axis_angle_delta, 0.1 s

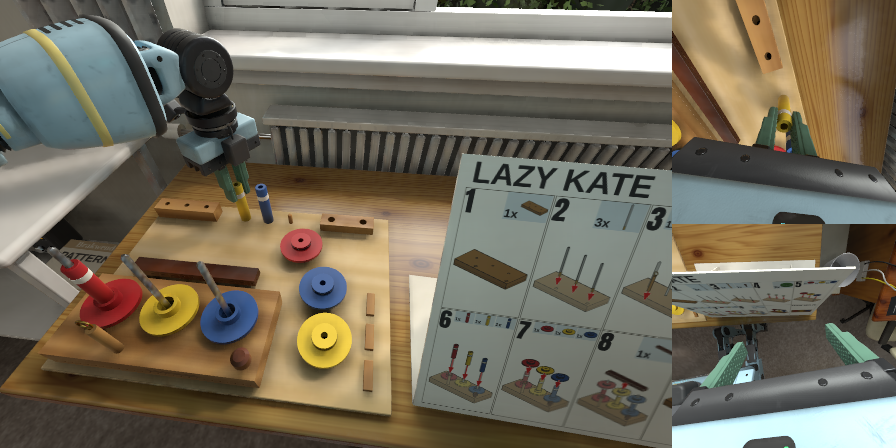R 320 -418 342, 0 0 -100, 0 -100 0, 110. L 649 155 81, 0 -1 -100, 78 -63 0, 19. Base. Head -3 46. Camera 241 -4 411, 69 -3 -72, -5 -100 0

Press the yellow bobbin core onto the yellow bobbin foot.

right position: 0.0 0.0 0.0
left position: 0.0 0.0 1.3; rotation: -0.63 -0.78 -0.06 0.1; gripper: 0.8
base: 0.0 0.0 0.0
